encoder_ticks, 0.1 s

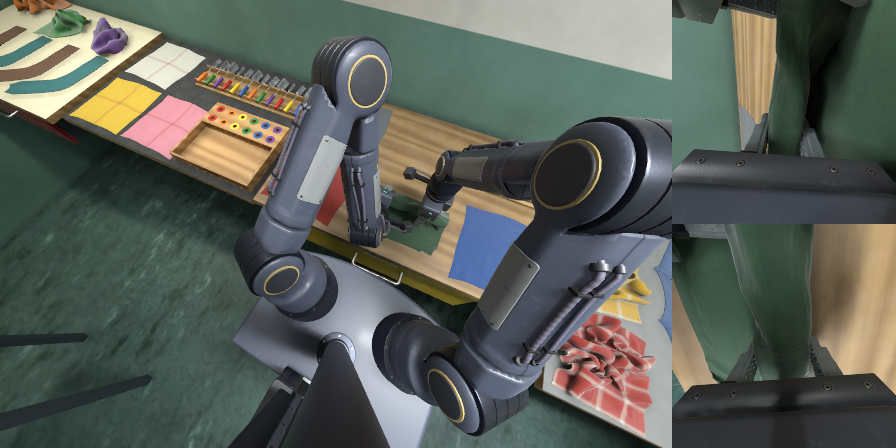R joints -43 47 -26 105 0 40 -70, 422 -43 837, 0 0 -100, 100 6 0, 60. L joints -23 54 9 140 -138 77 71, 424 79 850, 86 5 -51, -51 -2 -86, 33. Torso joints 473. Base. Head 30 66. Camera 24 30 1463, 35 20 -91, 50 -87 0
1555,2577,1754,3243,2052,2500,1247,60,1791,2661,2151,3638,479,2927,2852,33,473,0,0,2048,2386,2800

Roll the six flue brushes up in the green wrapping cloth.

1555,2577,1754,3243,2052,2501,1247,57,1794,2664,2150,3634,478,2924,2854,31,473,0,0,2048,2386,2800
